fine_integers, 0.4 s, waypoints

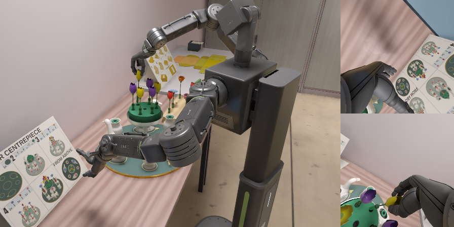R 523 97 354, 0 0 -100, 99 13 0, 19, tips 12 20 105, 20 51 106, 5 53 105, -8 35 50, -18 34 46. L 359 543 165, 96 17 -22, 21 3 98, 81, tips 13 12 103, 17 -91 104, 4 -92 105, -11 -92 102, -23 -90 84. Base. Camera -456 1015 864, 57 -67 -48, -75 -66 3
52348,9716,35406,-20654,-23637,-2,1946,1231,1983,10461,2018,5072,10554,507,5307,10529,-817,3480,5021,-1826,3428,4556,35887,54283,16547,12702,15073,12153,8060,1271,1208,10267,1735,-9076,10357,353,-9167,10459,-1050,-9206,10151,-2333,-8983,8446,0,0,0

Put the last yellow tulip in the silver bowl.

53178,9935,34757,-20765,-23763,745,464,1298,2489,10367,1912,4838,10511,499,5070,10453,-897,3483,5007,-1800,3428,4564,35901,54300,16533,12704,15067,12163,8060,1276,1216,10278,1739,-9077,10375,359,-9100,10451,-1046,-9221,10146,-2339,-8975,8459,7,-5,-1
